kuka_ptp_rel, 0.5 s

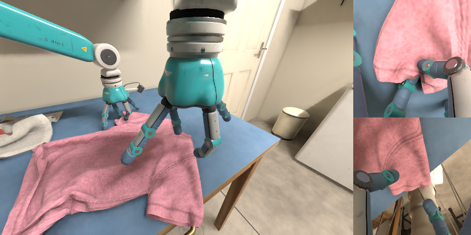R joints 98 26 -89 112 92 -72 -109, 318 -7 118, 1 1 -100, -83 -56 -1, 45, tips 0 -29 123, 96 0 108, 0 29 123, -96 0 109. L joints 78 42 -92 70 -86 67 -72, 550 237 11, 0 0 -100, -41 -91 0, 0, tips 0 17 121, 85 0 117, 0 4 122, -76 0 122. Torso joints 439. Base. Head 3 32. Camera 166 4 254, 85 4 -52, 5 -100 0

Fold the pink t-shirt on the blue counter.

R: PTP_REL {A1 0.03, A2 0.03, A3 0.01, A4 0.15, A5 -0.04, A6 0.01, A7 0.13}
R: GRIP(44.4)
L: PTP_REL {A1 0.75, A2 0.53, A3 0.29, A4 0.58, A5 0.34, A6 0.77, A7 0.11}
L: GRIP(0.3)
SET_base({forward 0.0, left 0.0, turn_left -0.04})
